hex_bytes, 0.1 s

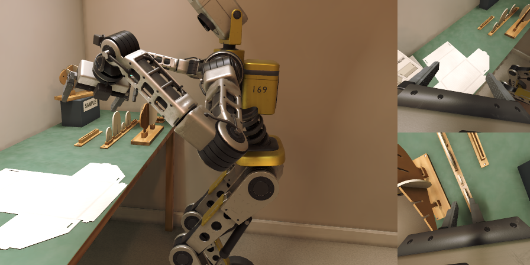R -312 298 1566, -10 94 -33, -95 0 31, 27. L -264 167 826, -50 65 57, 85 27 45, 110. Base. Camera 443, 1 28 96, 100 -4 0

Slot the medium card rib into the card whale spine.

7C482686982A7FB774C12800800800800800800000800800800
